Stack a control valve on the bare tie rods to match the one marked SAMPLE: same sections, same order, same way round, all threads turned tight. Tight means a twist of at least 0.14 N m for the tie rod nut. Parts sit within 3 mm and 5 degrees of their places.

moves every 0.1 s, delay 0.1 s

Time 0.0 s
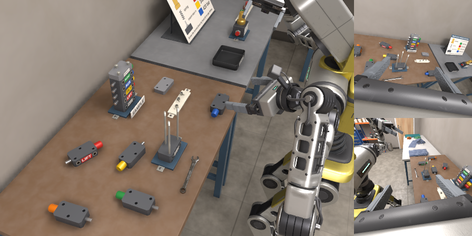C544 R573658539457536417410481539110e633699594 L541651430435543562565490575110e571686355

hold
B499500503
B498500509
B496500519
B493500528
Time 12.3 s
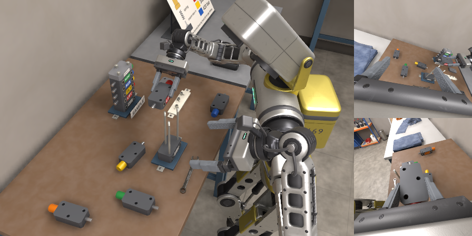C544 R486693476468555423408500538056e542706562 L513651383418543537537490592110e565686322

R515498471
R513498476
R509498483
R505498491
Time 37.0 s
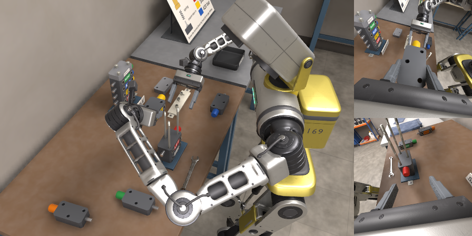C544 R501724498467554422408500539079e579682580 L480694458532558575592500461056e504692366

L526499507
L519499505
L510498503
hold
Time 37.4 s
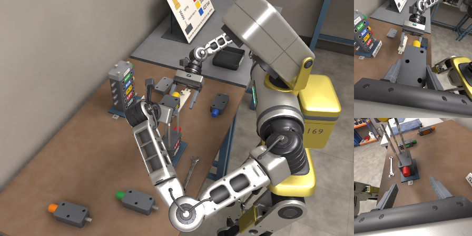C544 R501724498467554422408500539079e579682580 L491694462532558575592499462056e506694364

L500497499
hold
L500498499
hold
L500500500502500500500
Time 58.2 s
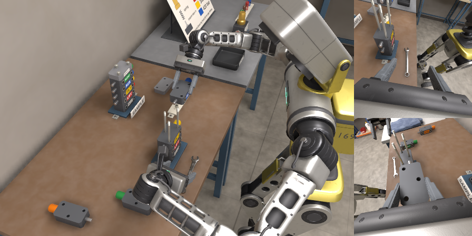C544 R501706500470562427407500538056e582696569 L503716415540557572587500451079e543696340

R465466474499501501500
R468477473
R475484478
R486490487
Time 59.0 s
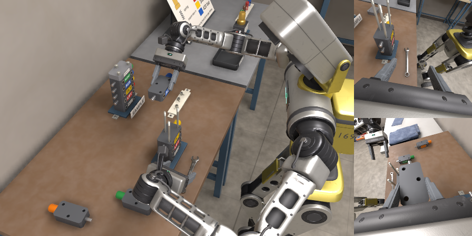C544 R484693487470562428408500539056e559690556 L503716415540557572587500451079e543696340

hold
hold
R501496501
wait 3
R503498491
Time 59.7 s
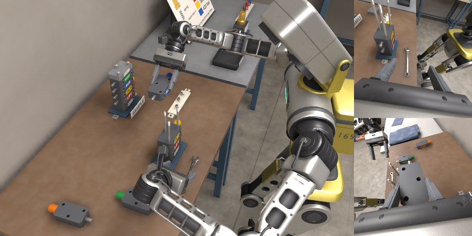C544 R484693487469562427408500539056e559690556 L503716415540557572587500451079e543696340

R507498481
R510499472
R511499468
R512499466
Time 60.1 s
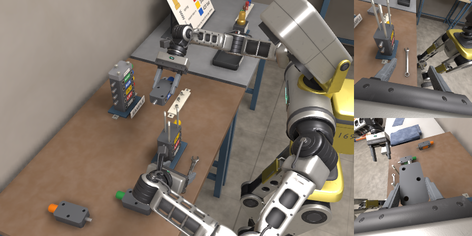C544 R486693479469562428408500539056e557691555 L503716415540557572587500451079e543696340

R511498467
R509498472
R508498479
R505498489
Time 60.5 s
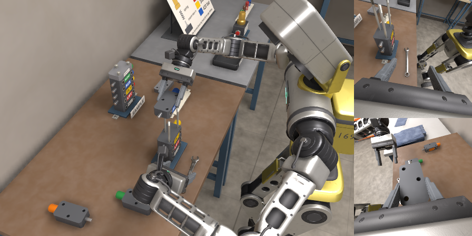C544 R491694465469562428408500539056e554692551 L503716415540557572587500451079e543696340

hold
hold
R501497501500501500500
R501498500
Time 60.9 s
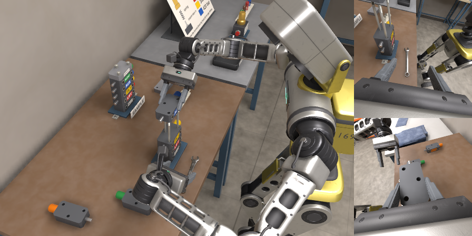C544 R492694462469562428408500539056e553692550 L503716415540557572587500451079e543696340

R501499500
R501501500
R501502501
R501502501
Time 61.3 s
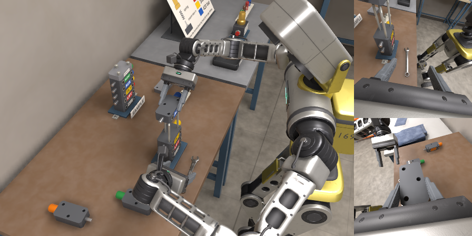C544 R492695462469562428408500540056e553692550 L503716415540557572587500451079e543696340

R501502500
R501502500
R501501501
R500499501
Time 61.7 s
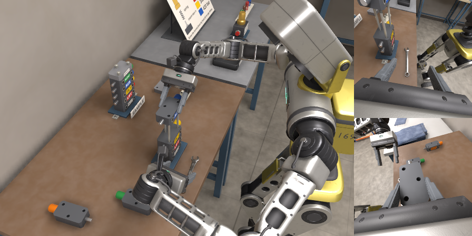C544 R492697462469562428408500540056e553693550 L503716415540557572587500451079e543696340

hold
hold
hold
R501508501
R501520501
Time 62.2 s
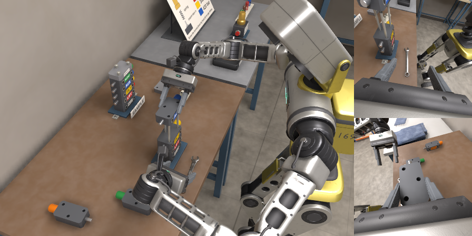C544 R492698462469562428408500539056e554693550 L503716415540557572587500451079e543696340

R501529501
R500532501
R500531501
R501526501
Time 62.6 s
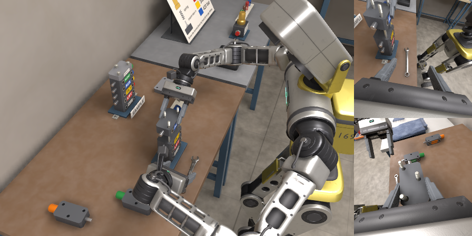C544 R492713462469562428408500539056e557700550 L503716415540557572587500451079e543696340

R501517500
R501510500
R501503501
R501499501
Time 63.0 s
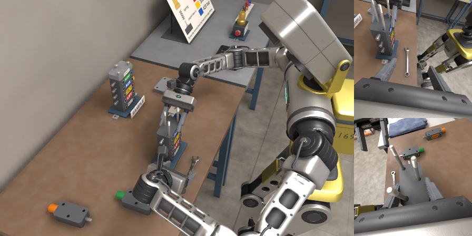C544 R492720462469562428408500540056e559704550 L503716415540557572587500451079e543696340

hold
hold
R500501500501500499523
hold
hold
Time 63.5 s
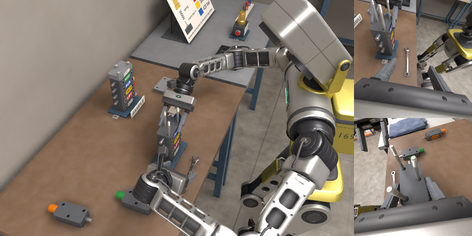C544 R492720462469562428408500540077e559704550 L503716415540557572587500451079e543696340

R501502500500500500500
R502498504 L498501501500497500500
R505491510 L494503503499492501500
R508483518 L489505504498485501500
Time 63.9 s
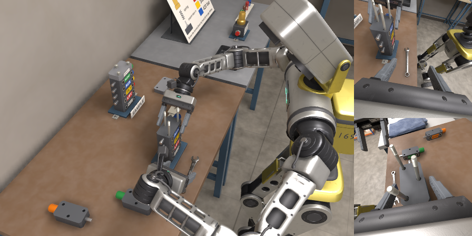C544 R492720463469562428408500540079e560704550 L502716415539557573588500453079e543696340

R511478525 L485507505497478501500
R513477532 L481509505497474501500
R513479538 L479509503496472501500
R512486542 L479509500496471500500
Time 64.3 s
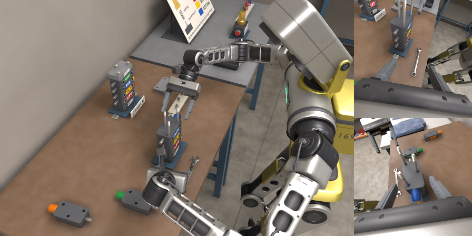C544 R497711474469562428408500540079e566699558 L496720417515560578598500482079e548695336

R511493545 L480510498496471500500
R509498541 L481510496496471500500
R506500530 L482509494497471499500
R503500517 L483509491497471499500
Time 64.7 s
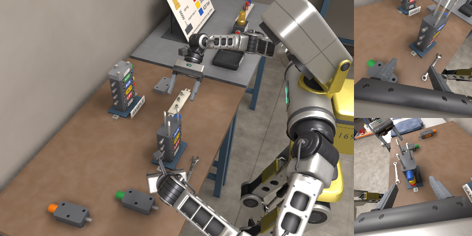C544 R501707493469562428408500540079e577695567 L487724416480566573596500526079e554691331

R501500507 L484510489497471498500
L485509488497471498500
L487509487497471497500
L490510486497471497500
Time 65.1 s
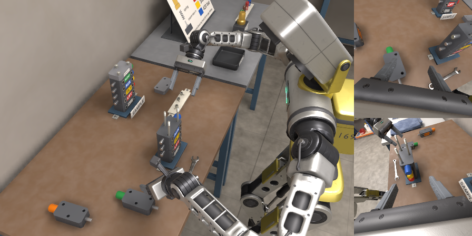C544 R502707497469562428408500539079e580695569 L480728412453569555576500565079e555689330

L492510485498472497500
L493507486499475497500
L495505489499481498500
L498503494499489499500
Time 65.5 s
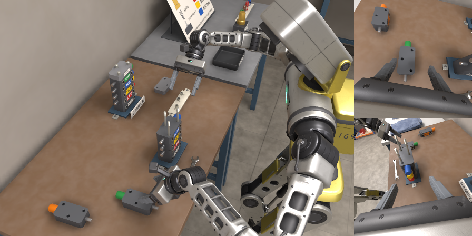C544 R502707497469562428408500540079e580695569 L476732406439573530543499590079e554693332

L500501497499495500500
hold
hold
hold
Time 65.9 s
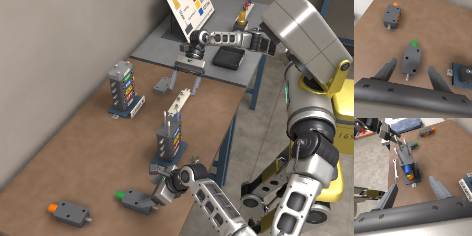C544 R502707497469562428408500540079e580695569 L476733404437574522534500594079e553695333

hold
hold
R499501500
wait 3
L495508501
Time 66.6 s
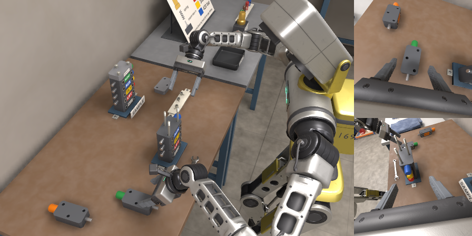C544 R502707497469562428408500540079e580695569 L476733404437574522534500594079e553695333

L491516502500501499500
R500500500 L489521503
L488522504500501500500
L488522504
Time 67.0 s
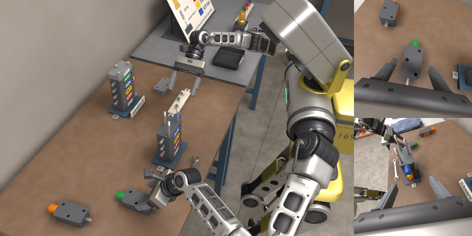C544 R502707497469562428408500540079e580695569 L472740405438575523535500594079e551698335

L490520503
L492518503e496506506
L493515503
L495508501
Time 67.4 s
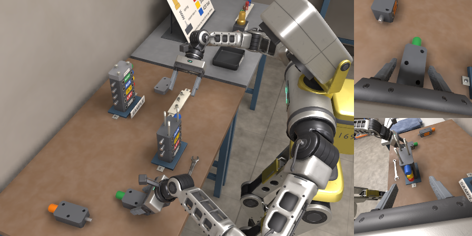C544 R502707497469562428408500540079e580695569 L467749407438575523535500594079e549703339

hold
hold
hold
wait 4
L500499500500500500463
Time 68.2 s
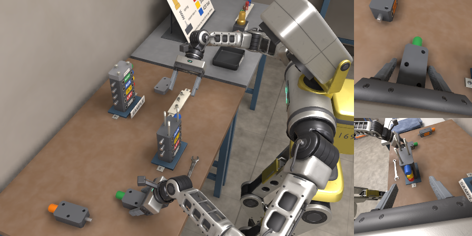C544 R502707497469562428408500540079e580695569 L467750407437574523535500594079e549704340

hold
hold
hold
L500495500
L500486500
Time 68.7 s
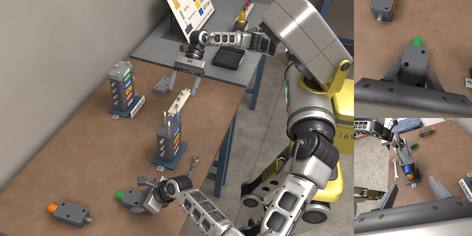C544 R502707497469562428408500540079e580695569 L467750407438575523535500594056e549704340

L499473502500503500500
L498461508501508502500
L501460514501514502500
L501467520501521502500
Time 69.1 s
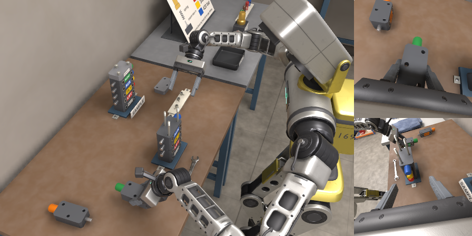C544 R502707497469562428408500540079e580695569 L467739409441575528543500590056e547700339

L501473525501525501500
L501475527500526501500
L500473528500526501500
L498472530501526501500
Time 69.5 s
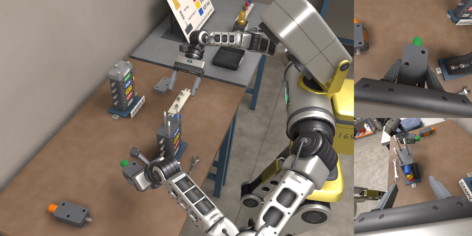C544 R502707497469562428408500540079e580695569 L467728420456575549574499567056e542696341

L496470532501527502500
L495468534501527502500
L497467534501526501500
L500467533501526501500
